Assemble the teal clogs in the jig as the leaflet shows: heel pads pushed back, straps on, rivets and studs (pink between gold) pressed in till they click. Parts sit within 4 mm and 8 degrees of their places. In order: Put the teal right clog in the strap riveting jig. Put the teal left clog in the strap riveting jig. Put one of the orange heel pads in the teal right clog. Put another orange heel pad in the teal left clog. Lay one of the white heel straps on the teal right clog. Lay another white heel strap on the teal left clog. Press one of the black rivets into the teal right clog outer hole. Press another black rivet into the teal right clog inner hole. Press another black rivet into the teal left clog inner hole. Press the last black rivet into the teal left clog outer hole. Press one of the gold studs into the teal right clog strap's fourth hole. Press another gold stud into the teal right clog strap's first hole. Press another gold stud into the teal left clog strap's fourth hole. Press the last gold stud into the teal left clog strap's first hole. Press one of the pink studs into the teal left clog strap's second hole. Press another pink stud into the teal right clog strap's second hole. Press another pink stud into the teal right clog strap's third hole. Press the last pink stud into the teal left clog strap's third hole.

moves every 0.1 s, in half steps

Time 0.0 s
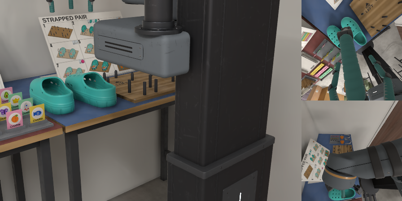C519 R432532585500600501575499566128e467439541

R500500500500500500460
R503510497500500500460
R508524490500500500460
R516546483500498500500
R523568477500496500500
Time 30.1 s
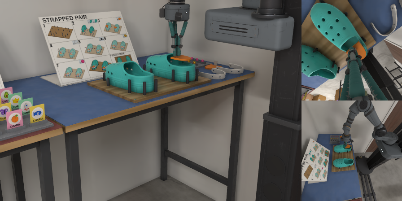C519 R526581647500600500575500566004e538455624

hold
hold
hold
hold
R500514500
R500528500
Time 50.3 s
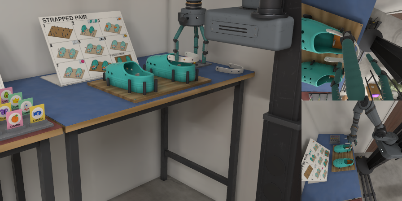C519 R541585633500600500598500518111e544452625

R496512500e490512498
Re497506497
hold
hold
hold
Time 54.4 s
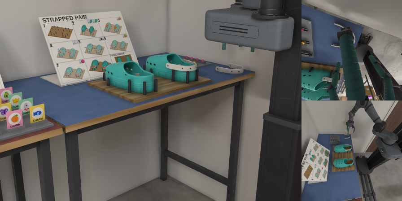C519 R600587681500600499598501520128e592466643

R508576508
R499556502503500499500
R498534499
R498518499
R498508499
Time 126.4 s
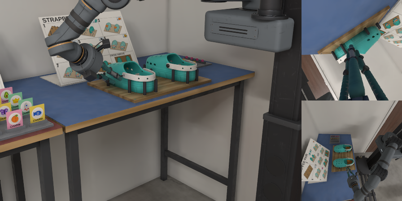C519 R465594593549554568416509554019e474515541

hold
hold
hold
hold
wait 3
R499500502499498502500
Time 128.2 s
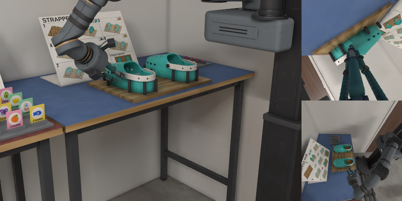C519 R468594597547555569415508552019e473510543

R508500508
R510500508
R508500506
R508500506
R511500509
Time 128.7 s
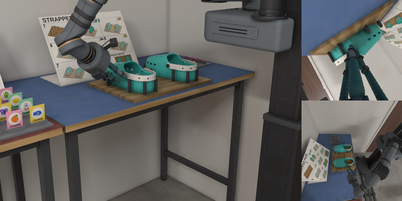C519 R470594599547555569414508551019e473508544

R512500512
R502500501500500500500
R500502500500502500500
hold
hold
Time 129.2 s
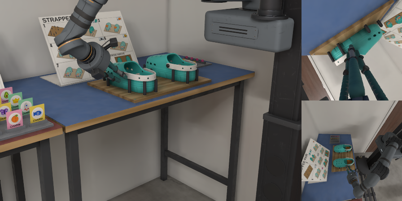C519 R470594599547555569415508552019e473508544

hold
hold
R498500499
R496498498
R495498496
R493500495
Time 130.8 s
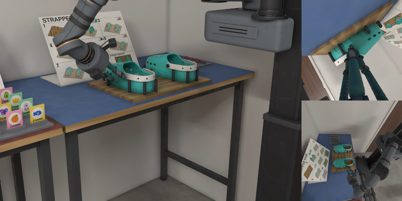C519 R469594598547555569415508552019e473509543

R499500497500500500510
R498500499500500500509
R498500499
hold
R498494495
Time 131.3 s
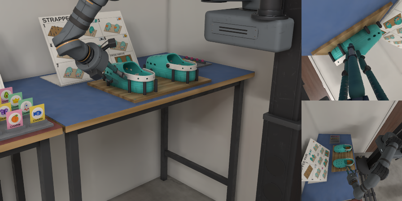C519 R469594598547555569415508552028e473509543

R492484488
R489464485499500502500
R492444488498502504500
R505430509500504511500
R526424532500506522500
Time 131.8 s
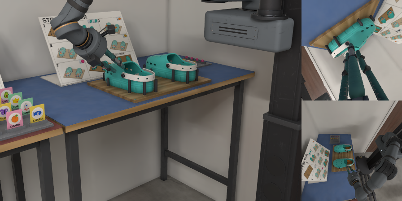C519 R468580597544559568415503553028e473496542

R548436557498508530500
R567464578498510536500
R578488593497512538500
R583496597497516540500e571430586
R582496595496518542500
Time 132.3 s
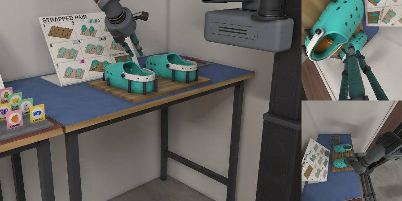C519 R487573620527574562425476562028e487467560

R582494590496520542500
R581494592495522543500
R579496596495524543500
R581496597495526543500
R582496595496526542500
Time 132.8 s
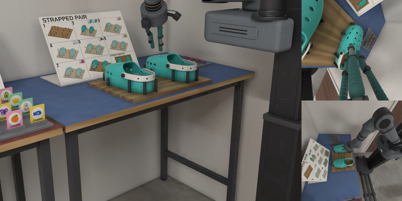C519 R509572645508584554454455577028e513457582

R583496597496526542500
R580496598494526541500
R583496597494528541500
R584494600495528539500
R584494600495526539500
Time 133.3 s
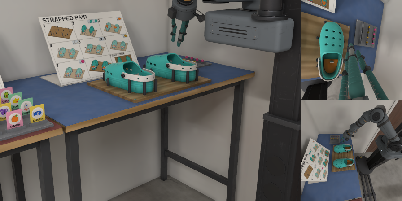C519 R531571670490587548493451587028e539463594

R581494601496524540500
R581496603495522539500
R579496602495520539500
R573510600495520537500
R563538593495518533500
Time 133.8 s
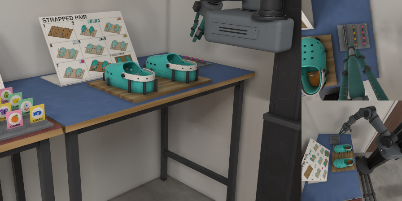C519 R553573696471584546527461588028e561473614

R544566577494514530500
R518590551496512526500
R497592529499510519500
R488574514
R489548511
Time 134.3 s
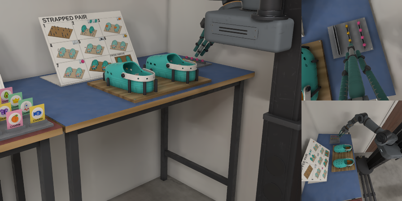C519 R557594705461581544539471587028e572494630

R491530507
R496516505
Re495512496
hold
R497500501
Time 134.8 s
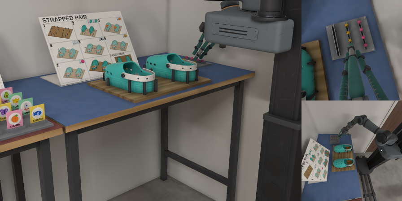C519 R556597705461580545539470587028e572499630

hold
hold
hold
hold
R496510505
R491520511
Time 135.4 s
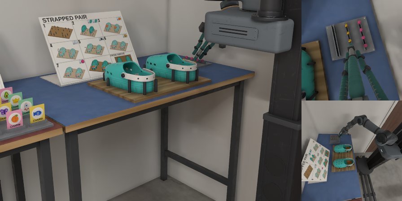C519 R556597706461580545539470587028e571500630

R488522514499498502500
R488520512
R492514510502500501500
R493510506
hold
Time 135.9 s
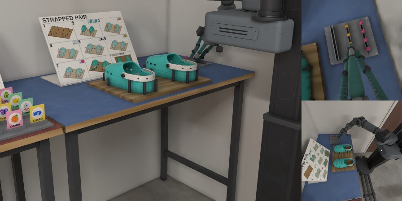C519 R553602709460580545539470587028e571505633

hold
hold
R500500500500500500483
hold
hold
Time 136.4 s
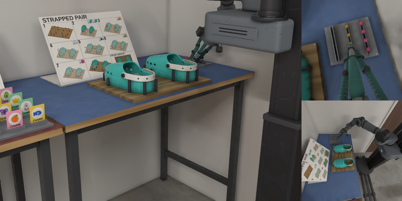C519 R553602709460580545539470587022e571505633

hold
hold
hold
R500490500500500500493
R500468500
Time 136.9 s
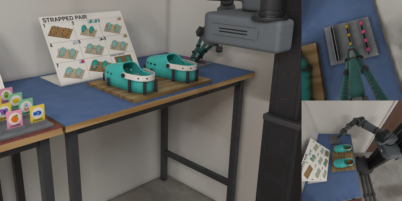C519 R553602709460580545539470587016e570504633

R501442498505488498500
R499420497514468493500e506458485
R498412495524448488500
R498414490532436485500
R498428478537428485500
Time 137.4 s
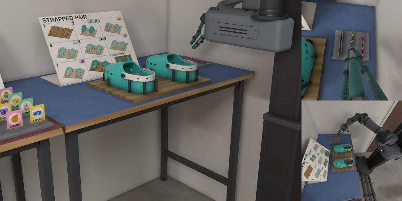C519 R553582708452576544505453588017e572494629

R500442463538426486500
R500458452542428487500
R498472443543428490500
R498486436543428490500
R502498438545428491500
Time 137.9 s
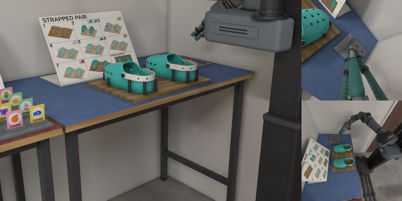C519 R553571695435568533449429549017e579493623

R502504438547430491500
R503504441549432492500
R500504442552432495500
R502506442551434497500
R505506446553434498500
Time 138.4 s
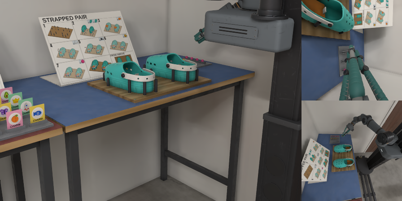C519 R553572678423561517437427474017e584500620

R504504448553436498500
R501506444555436499500
R501506446556438501500
R501504446557440504500
R501504444557440504500
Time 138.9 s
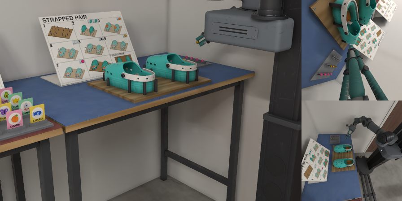C519 R554574664418557500471458414017e587507619

R500504444557440504500
R500504444559440505500
R498512443558440507500e484550472
R497524440558440507500
R495544448556444506500
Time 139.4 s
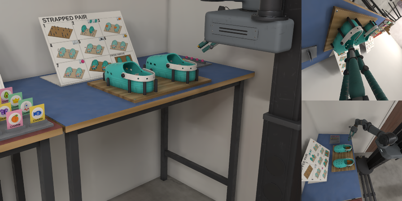C519 R554577648419557485526511404017e584517612

R497562466552448504500e487550495
R499570482542458504500e492540508
R500560496525476502500e495530507
R501544498512490498500e497520503
R500526500e498508504
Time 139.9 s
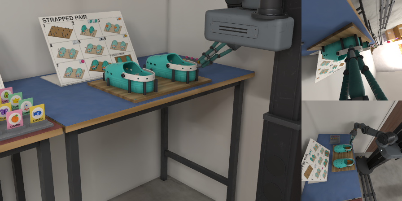C519 R554592643423560478552540424017e582527613

R500514500e498502499
hold
hold
hold
hold
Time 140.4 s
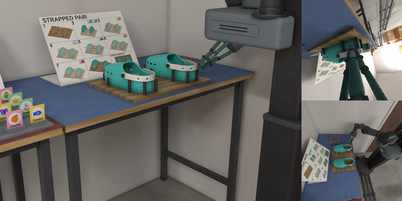C519 R554594643423560478552539425017e582528613

hold
hold
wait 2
R499502497500502500500
R497502497502504501500e501494492
R496500494502506501500e501492487
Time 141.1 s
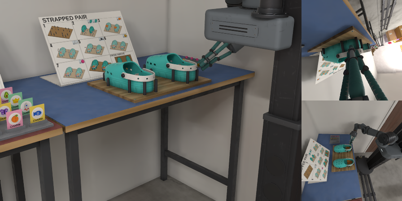C519 R554594643423560480551540424017e582527612

R496500494e499494491
R493502497e494498493
R490500498e496498500
R492500499
R493500497
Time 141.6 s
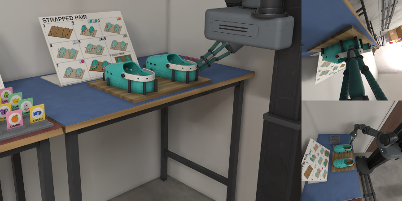C519 R552594642423560481550540423017e581526610

R490498498
R490500498
R490500498
R490500498
R488500497
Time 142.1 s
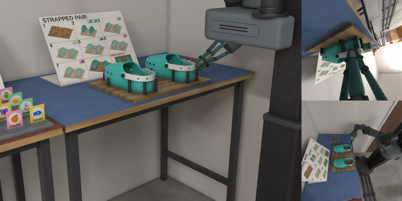C519 R550594642423561482550540423017e580526609

R484500496
R498500499500500500500
hold
hold
hold
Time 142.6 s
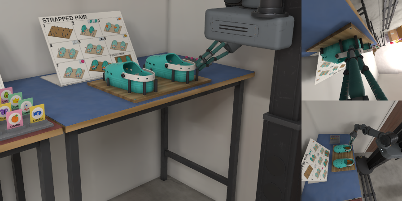C519 R550594642423561482550540423016e580526608

hold
hold
R502502501499498502500
R506502502
hold
hold
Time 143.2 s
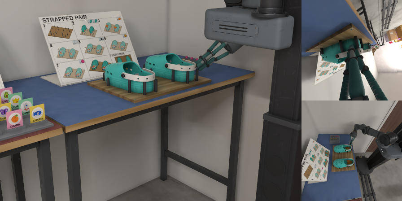C519 R551594642422560481550540423017e580526610

hold
hold
R502500501
R504500502
hold
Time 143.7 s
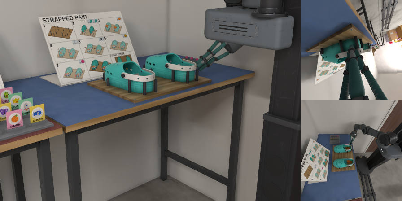C519 R551594642422560481550540423017e581526610

hold
hold
R500498500500500500512
hold
hold
hold
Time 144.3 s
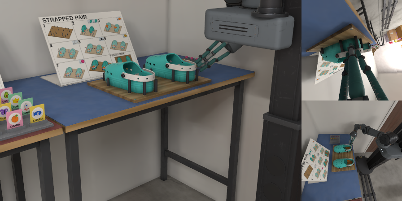C519 R551594642422560481550540423029e581526610

hold
hold
R506494502
R516484504
R518468503499504497500
R513452501495506496500
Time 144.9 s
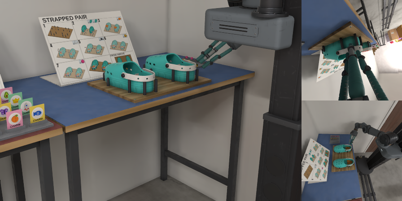C519 R554589643423561482549539422029e582523610

R506436502485518489500
R504428510469536481500
R503436523459550474500
R503458540456558475500
R502480553455562477500
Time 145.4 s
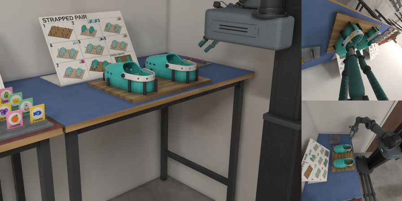C519 R555574649431571492516504401029e580505606

R499492556456562480500
R497496553458564482500
R499496549460564486500e485478511
R499494549462568486500e485480511
R497496549462568488500e482478512
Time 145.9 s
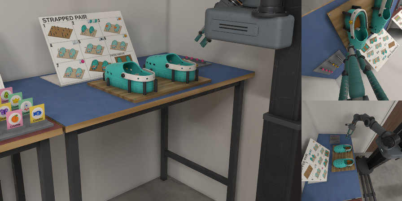C519 R555572663440580502455468416029e576497610

R495498548463570491500
R495498548464570494500
R495494548467570497500
R497496549466572499500
R497498549467572501500e489486517
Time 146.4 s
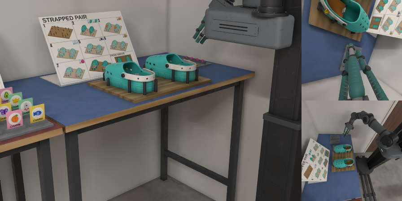C519 R553572676447584511416451475029e572490615

R496498550468574504500e489488517
R496496550469574507500e490488518
R498496551471572507500
R497498553472572510500
R499498556473574513500
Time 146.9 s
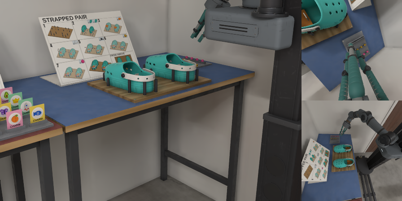C519 R552571690453585522428448547029e570487621

R500498556474572515500
R500500558476572516500e496500524
R501508559477572519500e497506518
R500520558480574522500e498516521
R500536552481574525500e499524519
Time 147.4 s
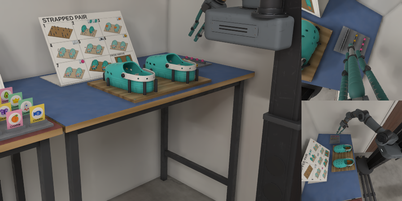C519 R552574706457584534485456589029e569488628

R498550542483572525500e496530514
R498566530485568526500
R495576517488558523500
R495570513491542516500
R495562507497520507500
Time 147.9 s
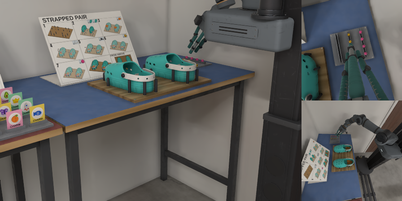C519 R551591712461580545539470587029e568498632

R498542506
R496526500e499528497
R497512501e497518497
R498506499500500500500
R500502500
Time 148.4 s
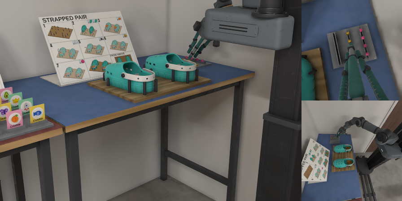C519 R550597713461580545539470587029e568504632

hold
hold
hold
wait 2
R494510504
R490518509
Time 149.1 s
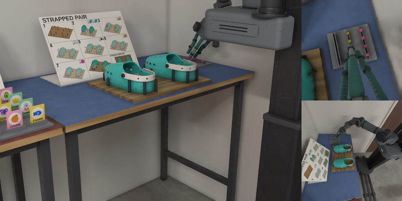C519 R550598713461580545539470587029e568505633

R486522512
R489520511
R491516507502498501500
R494510504
R497504503500500500500
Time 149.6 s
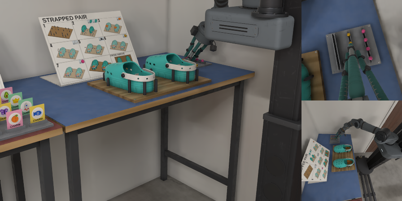C519 R547602716460580545538470587029e567509635

hold
hold
hold
R500500500500500500482
hold
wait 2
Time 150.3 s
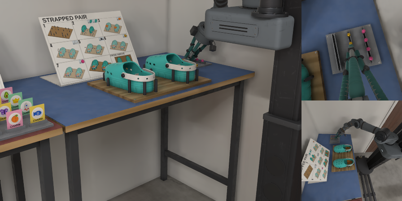C519 R547602716460580545539470587018e567509635

hold
hold
R500488500500500500493
R500470500
R500442500504500495500
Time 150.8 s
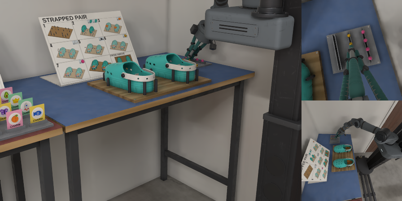C519 R547599716460580546539470587017e566507635

R497414497507502488500
R493396486513504475500e449408444
R487390469517502464500
R481410440517500453500
R479446411514496445500
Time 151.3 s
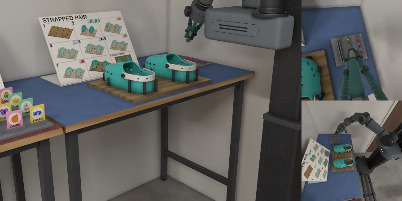C519 R545574709481580557530450581017e553483618

R475478399511492442500
R474494400505488441500
R476504401500484442500e424426490
R483510395494476437500e426450486
R481510384487468432500e420474480
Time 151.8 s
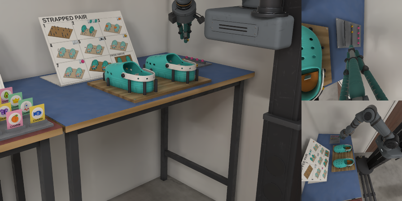C519 R538572683513578562487440579017e534465606

R482506378484462428500
R482508382482458430500
R483508389482454434500
R483506389481450436500
R483504389480446438500
